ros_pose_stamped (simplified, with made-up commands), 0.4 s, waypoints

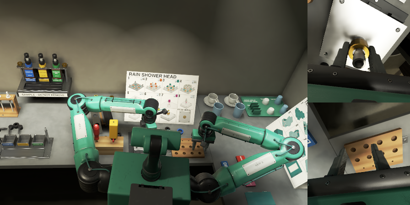R 342 -251 115, 1 0 -100, 0 100 0, 50. L 421 20 86, 0 0 -100, -93 -38 0, 39. Base. Camera -611 53 1306, 73 -3 -69, 5 -99 9
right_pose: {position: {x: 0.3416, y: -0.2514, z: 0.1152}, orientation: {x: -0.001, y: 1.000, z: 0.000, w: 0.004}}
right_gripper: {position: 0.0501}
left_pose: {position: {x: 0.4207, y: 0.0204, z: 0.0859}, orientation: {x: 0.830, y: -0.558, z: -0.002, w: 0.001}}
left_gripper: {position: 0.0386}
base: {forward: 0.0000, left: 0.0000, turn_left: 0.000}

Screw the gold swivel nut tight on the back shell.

right_pose: {position: {x: 0.3418, y: -0.2513, z: 0.1153}, orientation: {x: -0.001, y: 1.000, z: 0.000, w: 0.004}}
left_pose: {position: {x: 0.4218, y: 0.0196, z: 0.0861}, orientation: {x: 0.900, y: -0.436, z: -0.002, w: 0.001}}
left_gripper: {position: 0.0496}
